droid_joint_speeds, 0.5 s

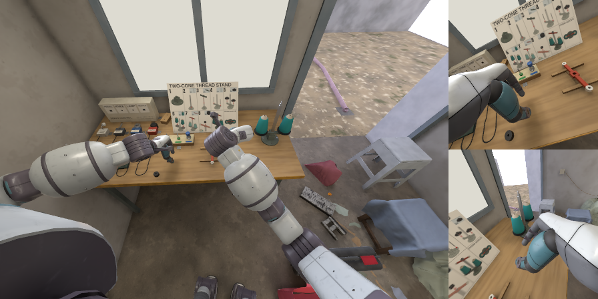R joints 33 5 -47 108 -29 -100 115, 659 65 195, 59 28 -76, 43 -90 0, 20, tips 22 30 153, 23 87 155, 9 54 93. L joints 16 69 -33 123 23 -60 76, 535 370 107, 7 -12 -99, -94 -33 -2, 19, tips 22 -30 153, 22 -86 155, 9 -54 93. Torso joints 558. Base. Camera 116 15 753, 61 13 -78, 20 -98 0

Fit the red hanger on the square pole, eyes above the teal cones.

[-0.01, -0.20, -0.39, -0.46, -0.17, -0.13, 0.64, 0.83, 0.000, 0.000, 0.000, 0.000, 0.000, 0.000, 0.000, 0.000, 0.000, -0.33, 0.46, -0.01, -0.02, -0.07, 0.38, 0.10, 0.83, 0.000, 0.000, 0.000, 0.000, 0.000, 0.000, 0.000, 0.000, 0.000, 0.000, 0.000, 0.000, 0.000]
